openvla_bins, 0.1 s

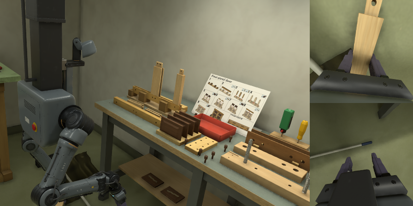R -183 592 1493, 23 90 37, 60 17 -78, 58. L -687 717 1939, -12 93 34, -99 -8 -11, 46. Base. Camera 1452, 12 -93 -34

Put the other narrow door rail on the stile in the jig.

129 120 125 128 128 128 156 129 121 126 128 128 128 97 128 128 128
